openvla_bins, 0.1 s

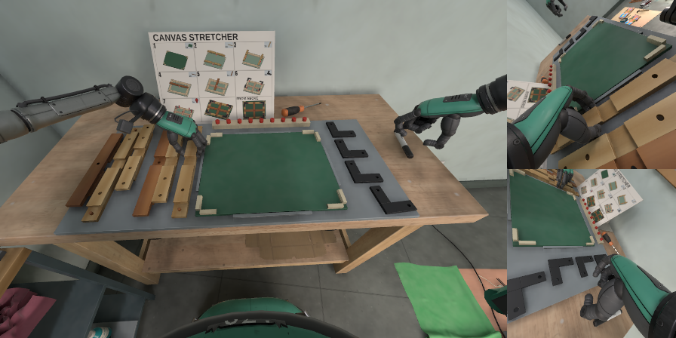R 407 -71 493, 0 65 76, -74 -51 43, 23, tips 16 20 106, 17 73 108, 6 43 74, -10 41 66, -21 39 60. L -198 -52 606, 0 64 77, -100 4 -3, 30, tips 15 -25 124, 24 -71 125, 6 -71 125, -10 -40 63, -21 -39 58. Base. Head -3 46. Camera 463, 0 -64 -77

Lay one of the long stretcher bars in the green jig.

128 128 128 128 128 128 61 128 128 128 128 128 128 128 128 128 128 128 128 128 128 128 128 126 126 128 128 128 40 128 128 128 128 128 128 129 129 127 128 128 128 128 127 127 128 128 128 128 128
